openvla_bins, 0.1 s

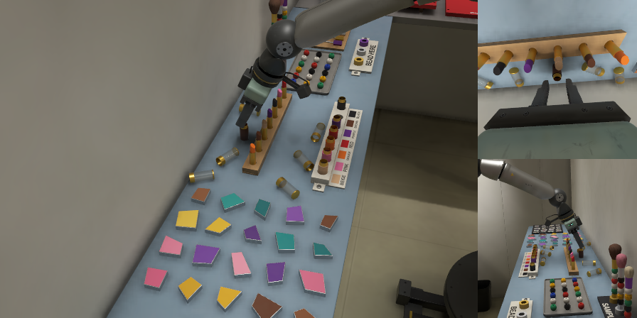R 13 -98 1088, -35 63 69, -31 62 -72, 34. Base. Camera 689, -3 -77 -64

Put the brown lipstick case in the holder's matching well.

128 134 133 128 128 128 78 128 128 128
